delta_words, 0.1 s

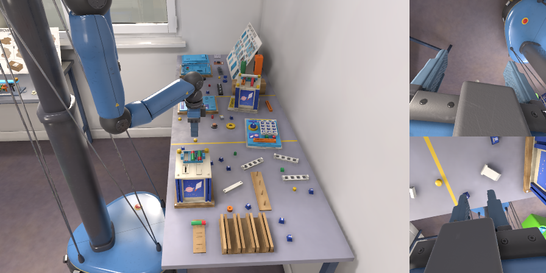R -42 715 988, 0 100 -1, 0 -1 -100, 32. L -501 653 1473, 0 100 0, 30 0 -95, 94. Base. Camera 846, 0 60 80, 100 0 0

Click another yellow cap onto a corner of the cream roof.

R right 1 down 32 away 53 ccw 1 L right 0
